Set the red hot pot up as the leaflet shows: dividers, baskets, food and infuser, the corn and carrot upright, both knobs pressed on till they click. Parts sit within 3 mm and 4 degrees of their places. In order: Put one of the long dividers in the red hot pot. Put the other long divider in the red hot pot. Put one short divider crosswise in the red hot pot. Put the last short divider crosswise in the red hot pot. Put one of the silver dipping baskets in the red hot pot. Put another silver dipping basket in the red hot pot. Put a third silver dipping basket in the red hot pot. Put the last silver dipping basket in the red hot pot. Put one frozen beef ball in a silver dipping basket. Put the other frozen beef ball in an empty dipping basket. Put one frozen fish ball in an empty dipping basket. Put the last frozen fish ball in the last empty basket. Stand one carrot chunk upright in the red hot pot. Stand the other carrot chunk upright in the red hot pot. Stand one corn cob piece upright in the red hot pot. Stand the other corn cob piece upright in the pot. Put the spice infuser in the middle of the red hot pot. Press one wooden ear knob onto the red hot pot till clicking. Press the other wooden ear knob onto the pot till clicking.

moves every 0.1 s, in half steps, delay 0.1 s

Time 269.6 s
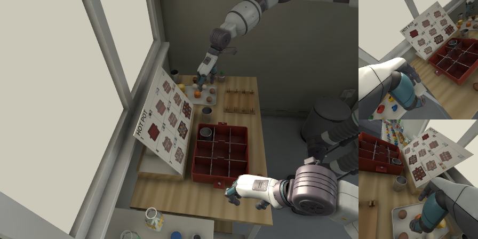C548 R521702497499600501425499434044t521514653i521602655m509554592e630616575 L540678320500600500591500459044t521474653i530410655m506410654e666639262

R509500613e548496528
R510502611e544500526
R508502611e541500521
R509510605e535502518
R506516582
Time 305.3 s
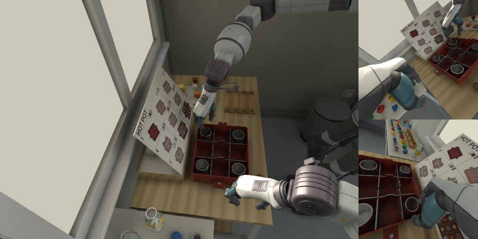C548 R515701428509599510425513435024t521528653i522589655m509555592e591617530 L540679320500600500591501459044t521474653i530410655m506410654e666639262

R518496612491500507500e564500600
R516496612492500509500e569498595
R516498612493500507500e571498587
R516502612493500505500e572498581
R516504612493500507500e573498575
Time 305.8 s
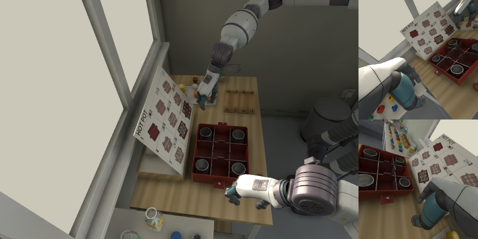C548 R519700457501600503425503434025t521527653i522590655m509555592e607616555 L540678320499600500591501459044t521474653i530410655m506410654e666639262

R516512610492500509500e577502572
R518522609490500511500e578506564
R515538602e565510549
R512552587e546514530
R507564556e522522512
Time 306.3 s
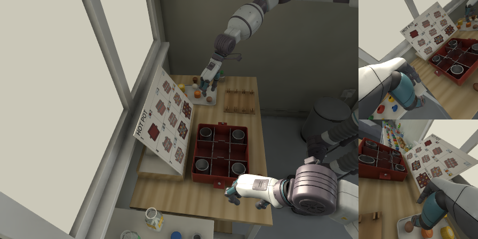C548 R523705485494600496425493434025t521527653i522590655m509555592e627616573 L540678320499600500591501459044t521474653i530410655m506410654e666639262

R502554527e508520499
R501536506e501514496
R500510502e500504498
hold
R502502500
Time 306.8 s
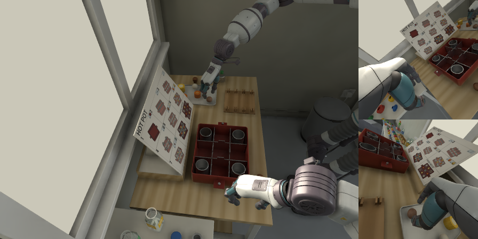C548 R524715490494600496425493434025t521526653i522590655m509555592e630621574 L540678320500600500591500459044t521474653i530410655m506410654e666639262

hold
hold
hold
R498500498
hold
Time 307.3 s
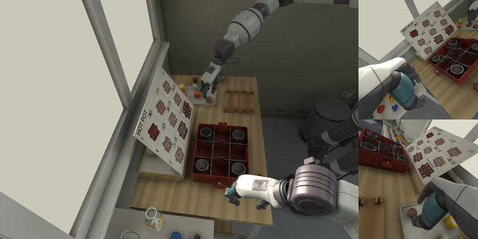C548 R524715490494600497425494434025t521526653i522590655m509555592e630621574 L540678320500600500591500459044t521474653i530410655m506410654e666639262

hold
hold
R502514502
R504528503t500502500i500498500
R504536503t500506500i500495500
R500530500i500495500
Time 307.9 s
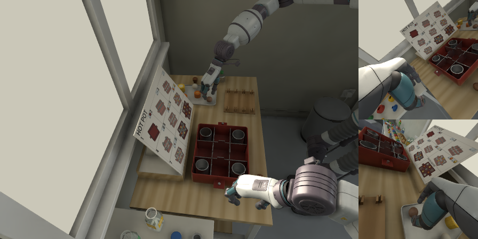C548 R524718490495600497425494434025t521527653i522589655m509555592e629622573 L540678320500600500591500459044t521474653i530410655m506410654e666639262

R500518500t500505500i500494500
R500508500500502500500t501504500i501494500
Rt500504500i501494500
Rt500499500i500498500
Rt500502499i500497499m500500499
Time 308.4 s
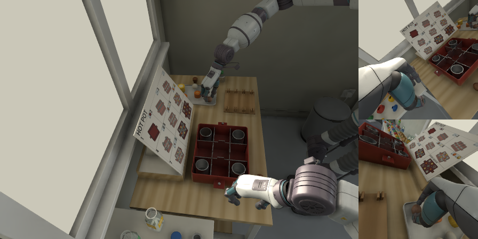C548 R524722490495600496425494435014t521534653i523582655m509555592e629624572 L540678320500600500591500459044t521474653i530410655m506410654e666639262

Rm500500497
Rt501505499i501496499m500500496
Rm500500496
hold
hold
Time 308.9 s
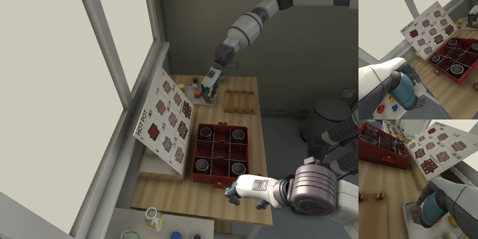C548 R524722490495600497425494434013t522534653i523581655m509555588e629625572 L540678320500600500591500459044t521474653i530410655m506410654e666639262

hold
hold
R500498500
hold
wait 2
R500472498e501482506
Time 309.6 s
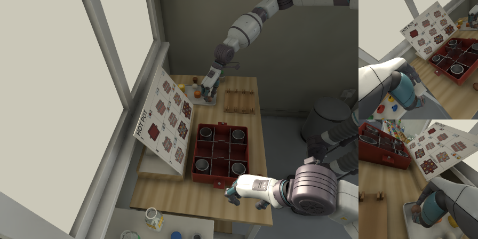C548 R524722490495600497425494434013t522534653i524580655m509555587e629624572 L540678320500600500591500459044t521474653i530410655m506410654e666639262

R501442494e502468512
R504418476e500462512
R510418453e493468503
R510426429e481476491
R513446411501500496500e467486478
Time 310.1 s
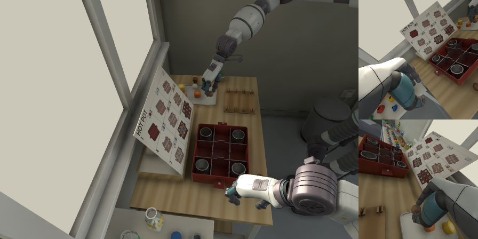C548 R526705484494600497425493435013t522534653i524580655m509555587e629618574 L540678320499600500591500459044t521474653i530410655m506410654e666639262

R517472399503498492500e453500466
R516480395505498493500e446504458
R518490394505500495500e445510452
R518496394505500497500e446514446
R518498394505500497500e445514442
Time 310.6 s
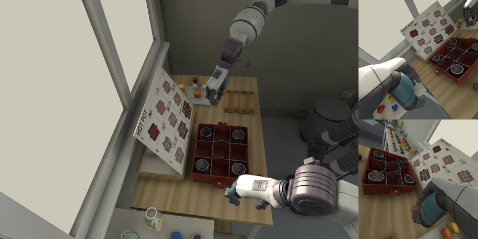C548 R530699458499600500425499434013t522535653i524580655m509555587e618617565 L540679320500600500591500459044t521474653i530410655m506410654e666639262

R518500392503500496500e444516438
R518502394503500496500e446516434
R516500393503500496500e447514430
R516498393503500496500e448514424
R520502394503498496500e451516421
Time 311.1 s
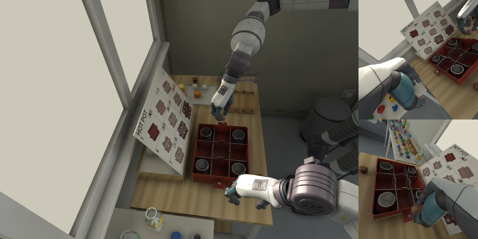C548 R534699430503600503425504434013t522535653i524580655m509555587e603621549 L540678320500600500591500459044t521474653i530410655m506410654e666639262

R518498394505498497500e451512419
R518500394505500497500e454510413
R518500394503500496500e456512409
R516496393503500496500e461506408
R518502394505500497500e462508402
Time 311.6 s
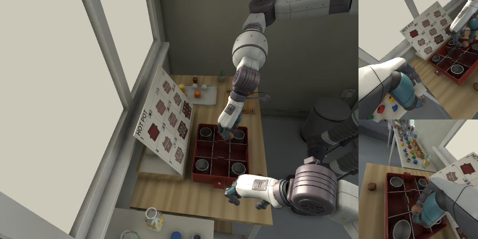C548 R539699402506600506425509434012t522535653i524580655m509555587e591624527 L540678320500600500591500459044t521474653i530410655m506410654e666639262

R518500394505500497500e466506399
R516500395505500497500e473506398
R515498399503500496500e478504401
R514502415e485506420
R513504437
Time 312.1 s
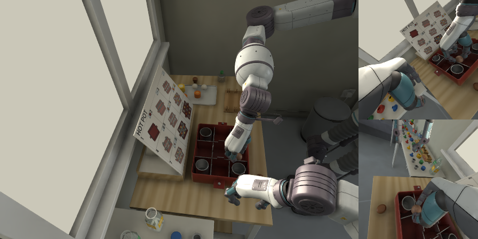C548 R543699375511599510426515435012t522535653i524580655m509555587e582625501 L540678320500600500591500459044t521474653i530410655m506410654e666639262

R507502469
R502498490
hold
hold
R500512502
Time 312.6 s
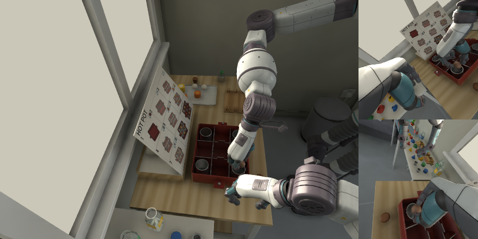C548 R544700369510599510426514435012t522535653i524580655m509555587e581627493 L540678320500600500591500459044t521474653i530410655m506410654e666639262

R498524502
R498530502
R498524500t500502500i500498500
R498514500t500501500i500499500
Rt500499500i500501500
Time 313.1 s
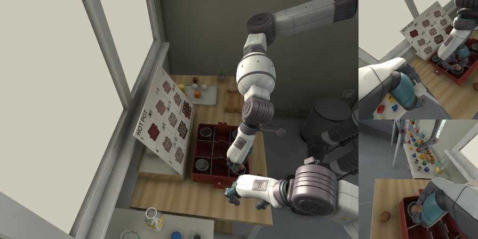C548 R544705369510599510426514435013t522535653i523580655m509555587e582630493 L540678320500600500591500459044t521474653i530410655m506410654e666639262

hold
Rt500499500i500501500
Rt500496500i499504500m500500502
Rt500496500i499505500m500500503
Ri499504500
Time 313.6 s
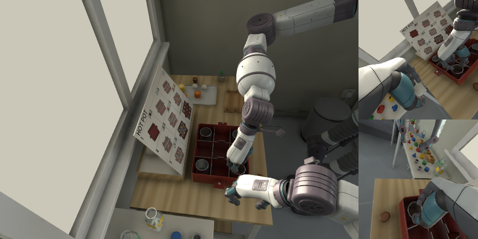C548 R544705369510599510426514435017t522532653i523583655m509555588e582630492 L540678320500600500591500459044t521474653i530410655m506410654e666639262

Rm499500503
hold
Rm500500502
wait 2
R498492512t500497500i500503499
R493484527t500496500
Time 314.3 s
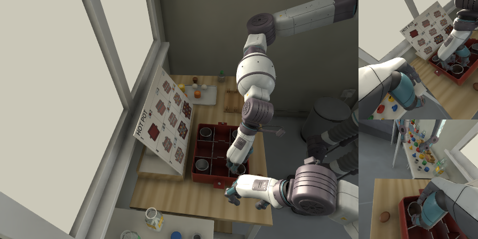C548 R544705369510599510426514435020t522530653i522587655m509555592e582630492 L540678320500600500591500459044t521474653i530410655m506410654e666639262

R484486558500500502500i500503500e505482556
R478494583497500504500e511484579
R473498601e519490594
R474500605496500501500e524494595
R472500607498500502500e529490594
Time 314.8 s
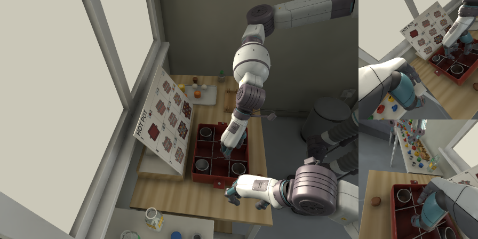C548 R539703388508599508425511435026t521526653i522590655m509555592e584627508 L540679320500600500591500459044t521474653i530410655m506410654e666639262

R472500605497500504500e532488589
R472502605e532490585
R472500605498500502500e535488583
R472500605498500502500e537488579
R472498605497500504500e540484576
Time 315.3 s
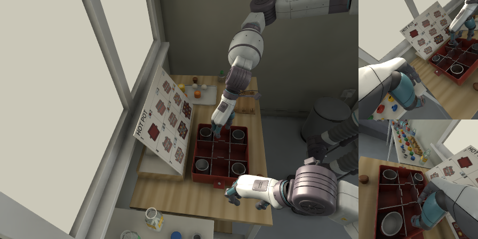C548 R532703415505600506425508434026t521526653i522590655m509555592e593625531 L540679320500600500591500459044t521474653i530410655m506410654e666639262

R472500605497500504500e541486572
R472500605e541486568
R472502605498500502500e542486562
R472500605495502503500e543484560
R472500605
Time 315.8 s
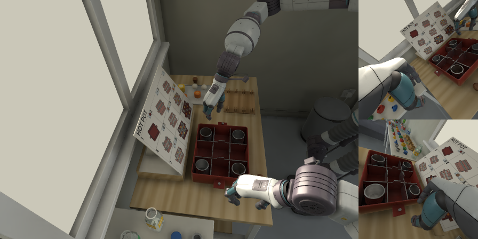C548 R524703443502600503425504434026t521526653i522590655m509555592e604621549 L540678320499600500591501459044t521474653i530410655m506410654e666639262

R474502605498500502500
R472498605497500504500
R472500605497500504500e539488543
R472502605e536488537
R472500605497500504500e535490534
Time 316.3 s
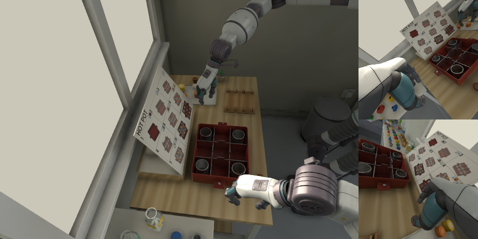C548 R518703470499600501425500434026t521526653i522590655m509555592e615618563 L540678320500600500591500459044t521474653i530410655m506410654e666639262

R472500605e535496530
R474502607497500504500e534502528
R470498604497500504500e531502523
R472502605497500504500e527508519
R472502605497500504500e526512516
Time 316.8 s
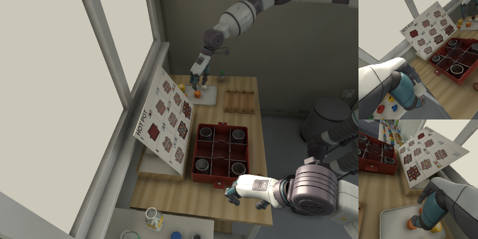C548 R511703498497600498425496434026t521526653i522590655m509555592e624617570 L540679320500600500591500459044t521474653i530410655m506410654e666639262

R472506603497502504500e522516512
R479530586e514526502
R480544568500500502500e505532495
R489558539e498534489
R495554517e496530489
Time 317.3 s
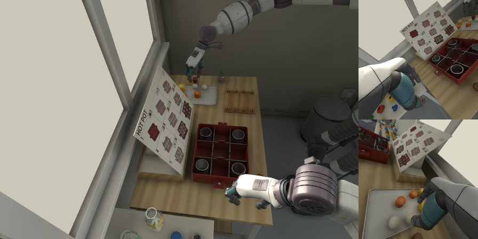C548 R505709520495600496425493434026t521526653i522590655m509555592e628623572 L540679320500600500591500459044t521474653i530410655m506410654e666639262

R497530504e497514491
hold
hold
hold
R502514500
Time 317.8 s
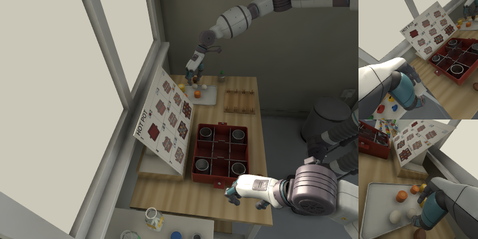C548 R505715521494600496425493434026t521526653i522590655m509555592e628627570 L540678320500600500591500459044t521474653i530410655m506410654e666639262

R504528501t500502500i500498500
R504536501t500505500i500495500
R502532500
R500520500t500504500i500495500
Rt500503500i501495500
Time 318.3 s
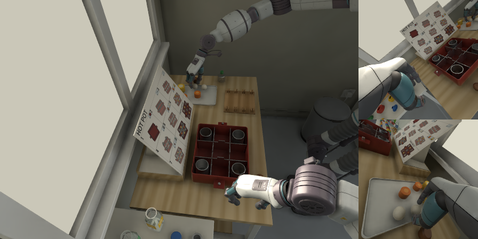C548 R505722521495600496425493434019t522530653i523586655m509555592e628630569 L540678320500600500591500459044t521474653i530410655m506410654e666639262

Rt500503500i501495500
Rt500503500i501495500
Rt500504500i500495500
Rt500501500i500498500
Rt500502499i500498499m500500498
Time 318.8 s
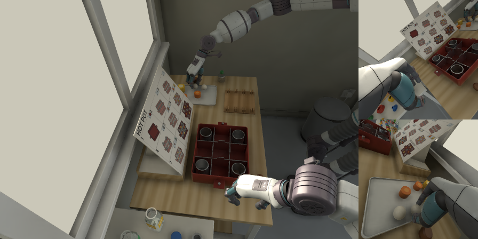C548 R505722521494600496425493434014t522533653i523580655m509555592e628631569 L540678320500600500591500459044t521474653i530410655m506410654e666639262

Rm500500496
Rt500504499i500496499
Rm500500497
hold
hold
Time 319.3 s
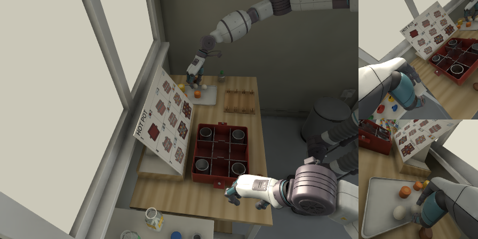C548 R505722521494600496425493434013t522534653i523580655m509555588e628631569 L540678320500600500591500459044t521474653i530410655m506410654e666639262

R501470496
R504438490e505462519
R510414475e508446524
R522416453e508446524
R530428428500500498500e503452517
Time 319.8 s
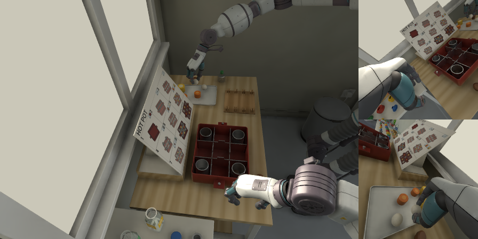C548 R507710518494600496425493434013t521534653i523579655m509555588e629624572 L540678320500600500591500459044t521474653i530410655m506410654e666639262

R539450413503500494500e495460507
R541468401503498492500e484468497
R542482398505498493500
R544496396505500493500
R544496398503500494500
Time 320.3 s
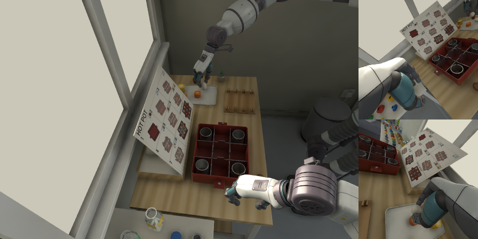C548 R517700494498600500425499434013t521534653i523579655m509555588e627615573 L540679320500600500591500459044t521474653i530410655m506410654e666639262

R544498398503500494500e471496477
R546500396503500494500e466498472
R544498396503500496500e465502470
R546504396503498494500e463510465
R544500396503498494500e460512461
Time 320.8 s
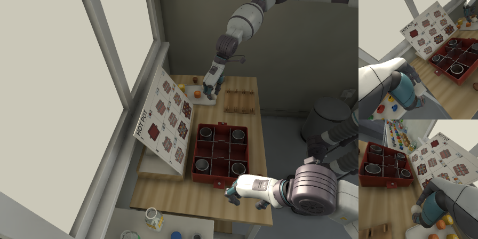C548 R528699467502600503425504434013t521534653i523579655m509555588e619614567 L540679320500600500591500459044t521474653i530410655m506410654e666639262

R544498398503500496500e457512456
R546502398503500496500e455514452
R544500396505500495500
R544498396505500495500
R544500396505500495500
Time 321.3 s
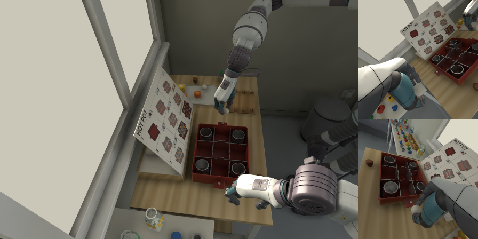C548 R540699440507600507425510434012t522534653i523579655m509555588e608617555 L540678320500600500591500459044t521474653i530410655m506410654e666639262

R544500398505498495500e451512429
R541500399505500495500e451508427
R534502417e464510439
R529504438e477514456
R514500468e490506478
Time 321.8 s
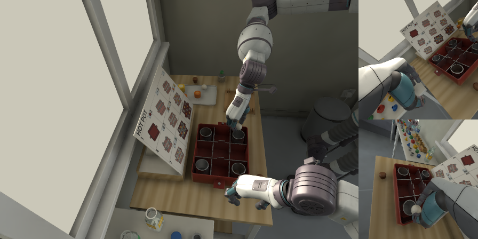C548 R550700416511599510425515435012t522534653i523579655m509555588e596621538 L540679320500600500591500459044t521474653i530410655m506410654e666639262

R506500491
hold
hold
R500508500
R498516500
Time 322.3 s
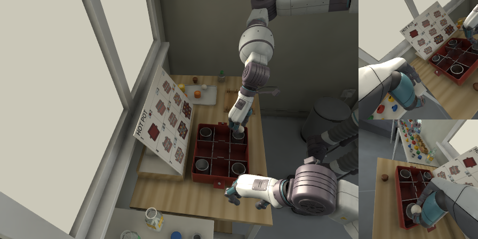C548 R551700413510599510425514435012t522534653i523579655m509555587e594622535 L540678320500600500591500459044t521474653i530410655m506410654e666639262

R498522500
R498520502
R498518502
R500516500m500500499
Rt500501500i500499500m500500499
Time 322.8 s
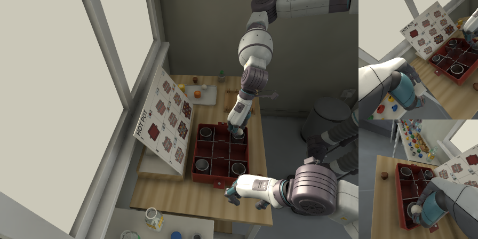C548 R551705413511599510425515435012t522534653i523579655m509555587e595625534 L540678320500600500591500459044t521474653i530410655m506410654e666639262

R500504500t500499500i500501500m500500501
Rm500500501
Rt500499500i500501500
Rt500497500i499504500m500500501
Rt500495500i499507500m500500502
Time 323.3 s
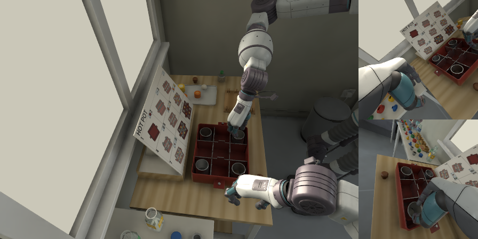C548 R551706413511599510425515435014t521533653i523580655m509555588e595626534 L540678320500600500591500459044t521474653i530410655m506410654e666639262

Rt500497500m500500503
hold
Rm499500502
Rm499500502
hold
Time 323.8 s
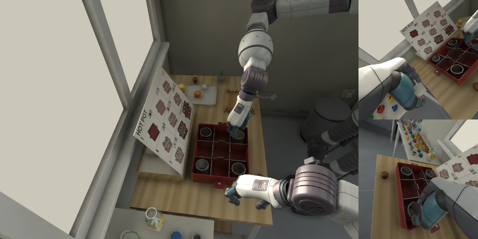C548 R551706413510599510425515435021t521529653i522587655m508555591e595626534 L540678320500600500591500459044t521474653i530410655m506410654e666639262

hold
hold
hold
hold
R496486513
R491472531t500498501i500502500
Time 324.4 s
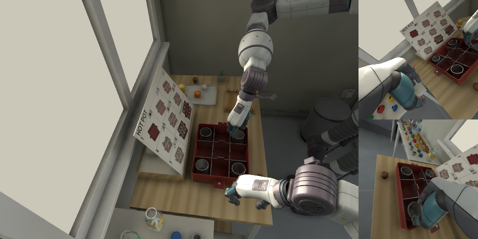C548 R551706413510599510425515435021t521529653i522587655m508555592e595626534 L540678320500600500591500459044t521474653i530410655m506410654e666639262

R479472561t500497501e520468550
R473482589498500502500t500497500i499502500e535470569
R466490608495500505500e549476581
R467494612495500507500
R467498612495500505500
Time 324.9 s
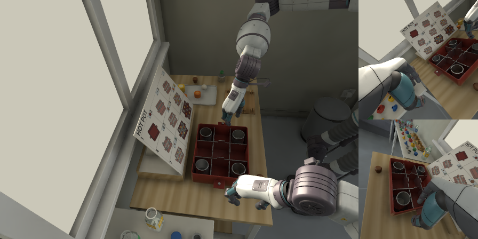C548 R545701430508599509425512435025t521526653i522589655m508555593e602619548 L540678320500600500591501459044t521474653i530410655m506410654e666639262

R466498608495500505500
R466500608495500505500e554482562
R465500610495500505500e553478556
R465500610495500505500e553480549
R465500610e549484545
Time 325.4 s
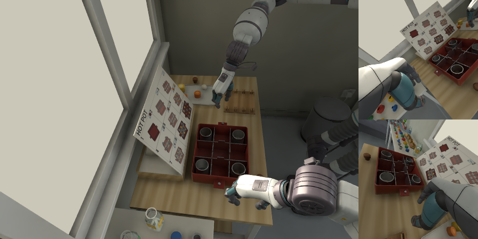C548 R537700459503600504425505434026t521526653i522589655m508555593e617615565 L540679320500600500591500459044t521474653i530410655m506410654e666639262

R465504610497500504500e546488540
R465502610495500505500e545490536
R465498610495500505500e545492532
R465502610495502505500e542498527
R466510608495502507500e538506525
